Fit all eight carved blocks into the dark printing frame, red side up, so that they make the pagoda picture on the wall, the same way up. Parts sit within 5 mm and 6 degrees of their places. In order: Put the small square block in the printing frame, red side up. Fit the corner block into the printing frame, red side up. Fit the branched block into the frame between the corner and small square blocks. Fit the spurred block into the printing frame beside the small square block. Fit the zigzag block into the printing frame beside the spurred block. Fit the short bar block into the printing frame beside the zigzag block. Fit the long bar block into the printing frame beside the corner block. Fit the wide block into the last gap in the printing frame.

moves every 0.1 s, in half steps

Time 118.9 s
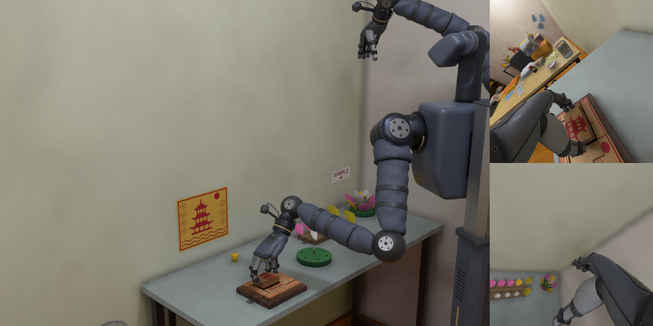C515 R608536734500600500479500598096t515488623i521606624m504606625r487607622l472604602e686521701 L513691621500600500572500570066t514496625i523416626m506415625r490458556l478458551e598657594

L502510500
L502514500
L500512500
L500508500
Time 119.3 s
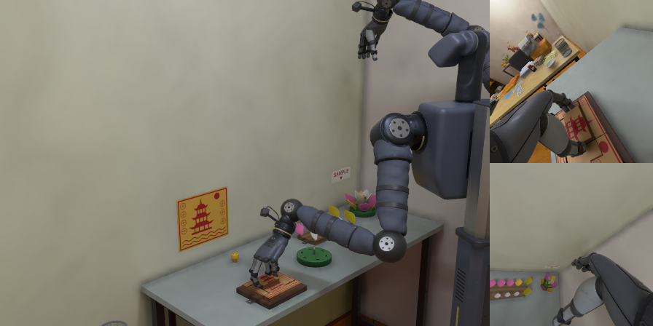C515 R608536734500600500479500598096t515488623i521606624m504606625r487607622l472604602e686521701 L513694621500600500572500570066t514496625i523416626m506415625r490458556l478458551e599657595

hold
hold
hold
L500502500t501491500i500505500m500504500
Lt500499500i500501500m500501500
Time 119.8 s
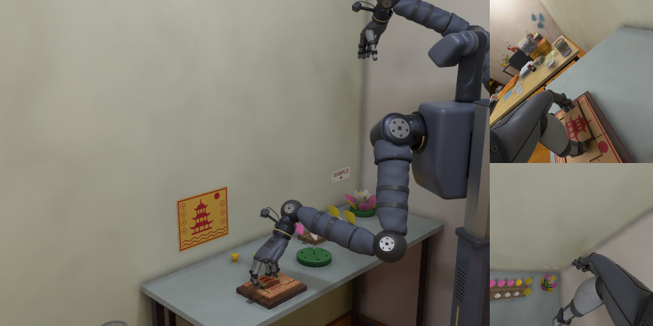C515 R608536734500600500479500598096t515488623i521606624m504606625r487607622l472604602e686521701 L513694621500600500572500570066t514496624i524416626m507415625r490458556l478458551e599657595

L500500500t500501500i500498500m500499500
Lt500502500i500497500m500497500
L500496500t500503500i500496500m500496500
L500494500t500506500i500491500m500490500r500501502l500501501
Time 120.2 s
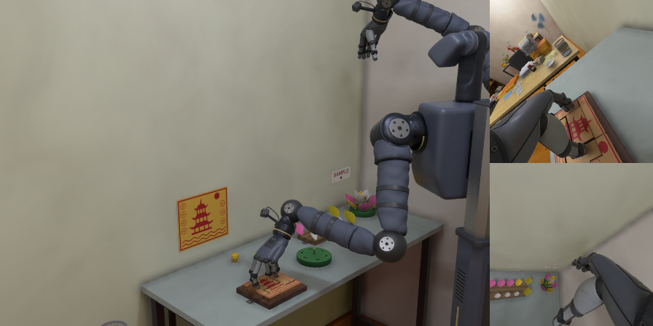C515 R608536734500600500479500598096t515488623i521606624m504606625r487607622l472604602e686521701 L513694621500600500572500570073t514500624i524412626m507412626r490458556l478458551e599657595

L500480500t500503500m500492500r501503503l501503503
L500462498500502500500r500502506l500501504
L495438491500510500500t501499500r500501504l501501503e483482476
L487424478500520500500r500500503l501500506e480470458
